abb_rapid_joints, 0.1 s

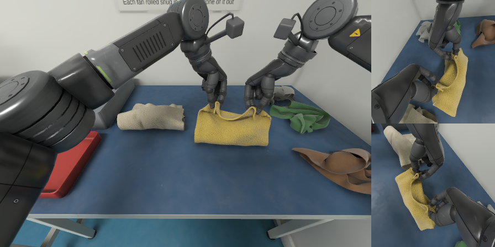R joints 129 42 -83 77 -74 93 -165, 598 -208 886, -41 0 -91, 81 47 -36, 0, tips 15 40 123, 26 54 125, 1 54 124, -10 43 56, -22 42 51. L joints 127 1 -78 50 104 -84 12, 624 -88 888, -34 0 -94, -66 71 24, 0, tips 16 -42 122, 29 -53 125, 2 -52 124, -10 -43 56, -22 -42 51. Torso joints 67. Base. Head 0 20. Camera 283 -2 1117, 74 0 -67, 0 -100 0
T_ROB_R: MoveAbsJ [129.2,41.7,-82.6,77.4,-74.4,93.4,-164.8], vmax, fine, tool0;
T_ROB_R: g_MoveTo 0.0;
T_ROB_R: Set_thumb [14.6,40.0,123.0];
T_ROB_R: Set_index [25.5,54.4,125.3];
T_ROB_R: Set_middle [0.9,53.8,124.2];
T_ROB_R: Set_ring [-9.7,42.6,55.8];
T_ROB_R: Set_little [-22.0,42.1,50.8];
T_ROB_L: MoveAbsJ [126.7,1.0,-78.4,50.0,103.6,-83.7,11.8], vmax, fine, tool0;
T_ROB_L: g_MoveTo 0.0;
T_ROB_L: Set_thumb [15.8,-41.8,122.5];
T_ROB_L: Set_index [29.2,-52.9,125.0];
T_ROB_L: Set_middle [2.4,-52.3,123.8];
T_ROB_L: Set_ring [-10.4,-43.2,55.9];
T_ROB_L: Set_little [-21.9,-42.1,51.0];
Set_torso [66.6];
Set_base [0.0,0.0,0.0];
Set_head [0.1,19.9];

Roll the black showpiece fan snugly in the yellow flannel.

T_ROB_R: MoveAbsJ [128.8,39.1,-83.3,72.7,-75.2,94.0,-165.6], vmax, fine, tool0;
T_ROB_R: Set_thumb [18.9,70.3,107.7];
T_ROB_R: Set_index [20.0,37.8,117.7];
T_ROB_R: Set_middle [4.7,40.0,117.1];
T_ROB_R: Set_ring [-9.8,42.4,56.1];
T_ROB_R: Set_little [-21.7,41.3,50.9];
T_ROB_L: MoveAbsJ [125.8,-1.6,-78.7,43.7,103.3,-83.5,7.6], vmax, fine, tool0;
T_ROB_L: Set_thumb [19.6,-70.6,107.3];
T_ROB_L: Set_index [20.2,-38.2,117.7];
T_ROB_L: Set_middle [5.2,-38.6,116.3];
T_ROB_L: Set_ring [-10.6,-43.4,55.6];
T_ROB_L: Set_little [-21.2,-41.3,51.6];
Set_base [0.1,0.0,0.0];
